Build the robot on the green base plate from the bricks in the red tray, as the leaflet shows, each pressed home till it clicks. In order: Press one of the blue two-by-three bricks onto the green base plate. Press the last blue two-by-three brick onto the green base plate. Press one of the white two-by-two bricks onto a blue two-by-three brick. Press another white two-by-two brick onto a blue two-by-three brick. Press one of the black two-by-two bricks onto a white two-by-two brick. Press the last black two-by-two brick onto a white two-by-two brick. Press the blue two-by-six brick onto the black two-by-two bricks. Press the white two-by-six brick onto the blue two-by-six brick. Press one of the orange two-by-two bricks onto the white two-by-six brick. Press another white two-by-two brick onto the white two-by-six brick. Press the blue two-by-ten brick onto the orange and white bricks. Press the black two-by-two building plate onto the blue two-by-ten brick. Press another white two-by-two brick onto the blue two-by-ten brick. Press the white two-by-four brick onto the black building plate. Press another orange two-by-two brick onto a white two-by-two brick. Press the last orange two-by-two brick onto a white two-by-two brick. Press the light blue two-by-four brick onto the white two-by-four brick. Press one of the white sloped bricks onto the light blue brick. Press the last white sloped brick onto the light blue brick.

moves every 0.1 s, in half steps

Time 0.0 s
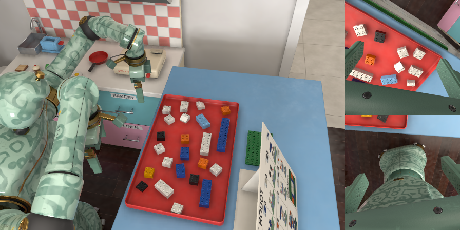C547 R444669380500600499507499400110e439634311 L464689464500600500493500600110e417653515

hold
R497494499 L497494499
R496484500e493486500 L497484499e491478497
R494472499e488474500 L494470499e485460495
R494460499501500497500e483460499 L494456499501500497500e481448493
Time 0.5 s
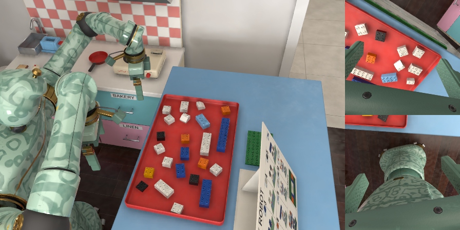C547 R444665380500600499507499400110e438631311 L464684464500600500493500600110e416648514

R494452499e479454501 L494450499e482444490
R497446499e476450504 L497446499e482442488
R498448501e479452504 L500448500e485446488
R497454499e481454503 L500454500e487450491
R497458499e482456502 L497458499e487452491
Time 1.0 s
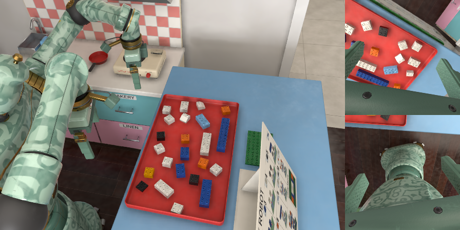C547 R443652380501600500507500400110e432619311 L464671464501600500493500600110e412634511

R500458500e482456502 L497458499e489452490
R500456500e483454504 L500454500e489452490
R500454500e482452502 L500454500e489450490
R497456499e483454504 L499456498e489452490
R500456500e483456504 L499458498e489452490
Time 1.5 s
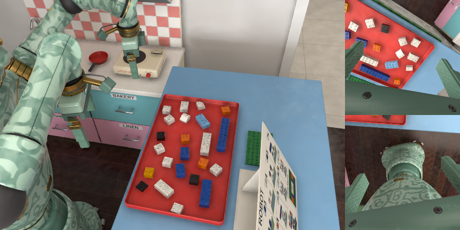C547 R443641380501600500507500400110e428607312 L464660464501600500493500600110e409621509

R500458500e483456504 L500458500e492454491
R500458500e485456503 L500456500e492454491
R499458498e485456503 L500458500e492454491
R500456500e486454504 L500458500e492454491
R502458499e486456504 L500460500e493454490
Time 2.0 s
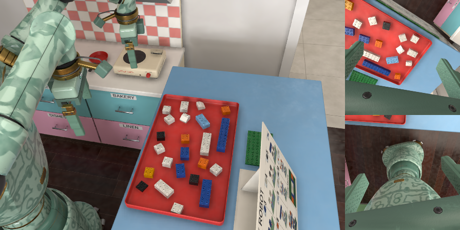C547 R444630380501600500506500400110e424595313 L464649464501600500493500600110e407609506

R503462501500500500500e488458503 L502464499500500500500e493456490
R502474499e492464503 L502474499e497464492
R503486501e497480502 L502486499e500478496
R502496499500500500500 L500496500498500501500
R500500500
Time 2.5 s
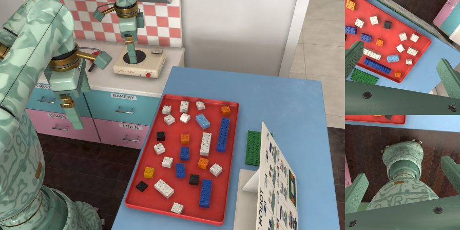C547 R444626380500600499507499400110e422588313 L464645464500600499493501600110e406602504

L500496500500500500500
R497496499500500500500
L497496499
B500501498
B501504491
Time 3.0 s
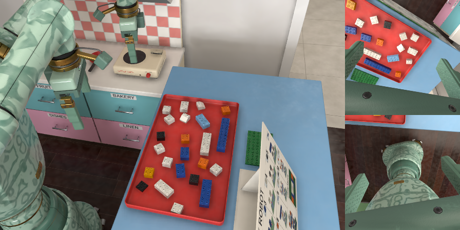C547 R444626380500600499506499400110e422588313 L465645464500600500493500600110e406602504

R498498501 B502508482
B504512471
B505516461
B506520453
B507524444
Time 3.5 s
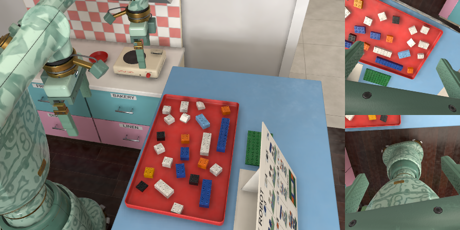C547 R444626375500600500493500400110e414588312 L475645455500600500506500600110e420602503

B508526437
B510529430
B511532423
B511534420
B512535417
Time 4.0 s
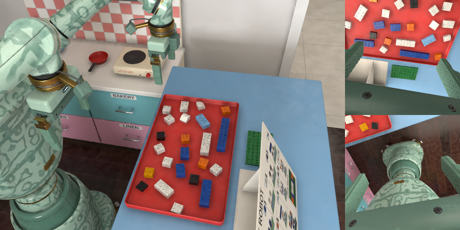C547 R441626366500600500470499405110e396588312 L491645437500600500530500596110e451602495

B512535416
B512535415
B512535415
B512535417
B511533421
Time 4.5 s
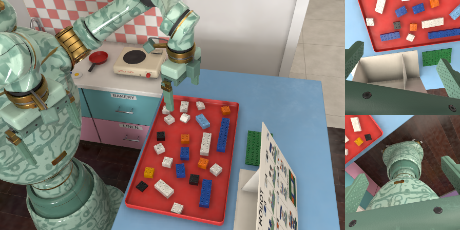C547 R434625355500600500440500420110e376588317 L504645406500600500559500581110e483602476

B510530428
B509529432
B508526438
B507523446
B506519456
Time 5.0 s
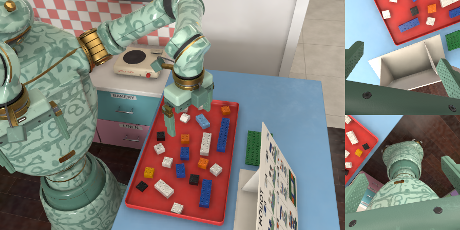C547 R428626349500600500424499435110e362588326 L507645383500600500576500565110e503602455

B505515465
B503511474
B502506484
hold
hold
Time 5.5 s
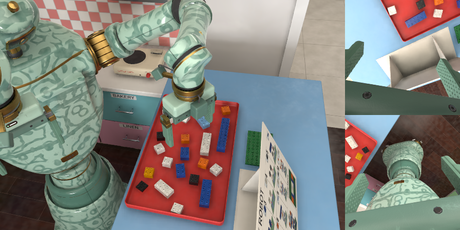C547 R425625347500600500420499440110e357588330 L507645376500600500580500560110e509602447

hold
hold
hold
L499500498
L497500495496502498500
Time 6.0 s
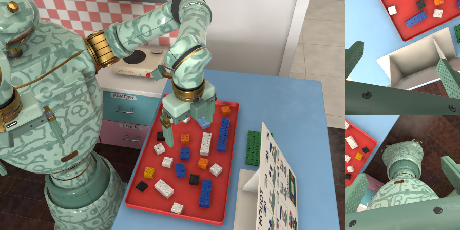C547 R425625347500600500420499440110e357588330 L507645376500600500580500560110e509602447

L494500487495504496500
L494502480492506495500
L493504474488508493500e500502493
L490504466485510491500e500500496
L487502461481512489500e498500494
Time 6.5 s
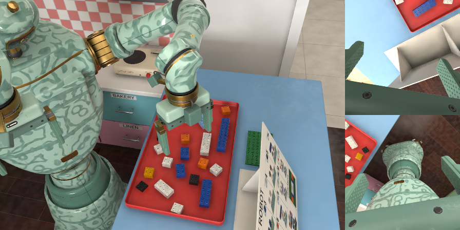C547 R425625347500600500420499440110e357588330 L505646369506599490584501554110e509602445

L484500453478514488500e499502491
L479498445474518486500e501506490
L473492436471522485500e500506486
L467488431468528483500e501508487
L464482426462532482500e502510489
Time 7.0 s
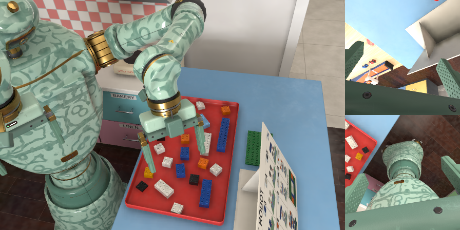C547 R425625347500600500420499440110e357588330 L499644353514592464593500537110e508603442

L466478425458532479500e506514494
L478474429456528481500e509518499
L495470434454526480500e512520507
L506468439452526481500e517528515
L507462445450526478500e518532517
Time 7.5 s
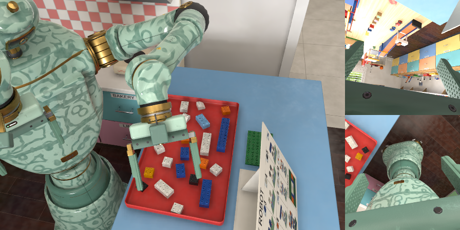C547 R425625347500600500420499440110e357588330 L496638335516569429599492514110e510608441

L502454448449530473500e518534517
L493448457447534470500e517534520
L482446469448536467500e516536518
L475448480450536463500e517540520
L471452488451536460500e516536521
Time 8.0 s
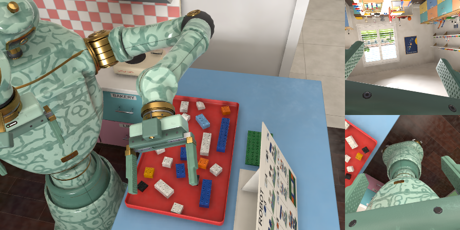C547 R425625347500600500420499440110e357588330 L493626326506532406595468495110e514616445

L463460498454538458500e515536519
Re502502499 L454470510457540456500e513538520
Re502502499 L445482521460542452500e513540520
L438494533463544450500e510540520
L431512545466546448500e510540522
